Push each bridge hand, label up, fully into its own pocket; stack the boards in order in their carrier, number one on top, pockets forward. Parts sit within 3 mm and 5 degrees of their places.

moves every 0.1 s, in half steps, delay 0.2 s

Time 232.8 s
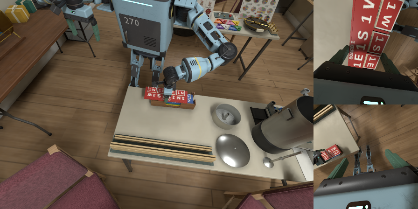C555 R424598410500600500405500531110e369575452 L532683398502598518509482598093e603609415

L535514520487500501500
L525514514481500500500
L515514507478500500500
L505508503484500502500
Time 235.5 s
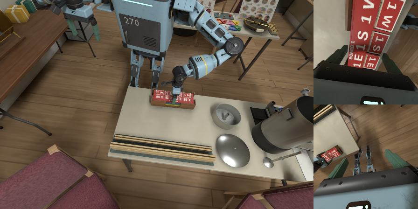C555 R424598410500600500405500531110e369575452 L542695401500600501508499600102e610609423

L502438508
L503424514
L501426520
L502438523
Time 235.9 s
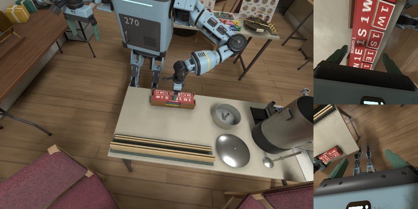C555 R424598410500600500405500531110e369575452 L543682403500600501508499600102e613604425

L503456521
L502474516
L500488507
hold
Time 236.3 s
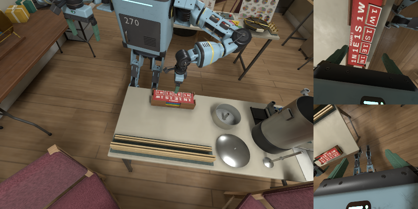C555 R424598410500600500405500531110e369575452 L543671407500600501508499600102e616599427

L500500500
hold
hold
hold
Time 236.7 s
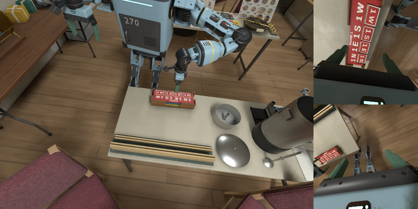C555 R424598410500600500405500531110e369575452 L543671407500600501508499600102e616599427

hold
hold
hold
hold
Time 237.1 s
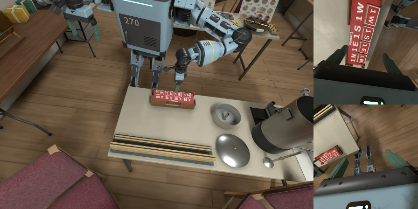C555 R424598410500600500405500531110e369575452 L543671407500600501508499600102e616599427

hold
hold
hold
hold
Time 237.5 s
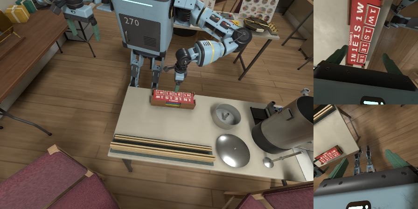C555 R424598410500600500405500531110e369575452 L543671407500600501508499600102e616599427

done
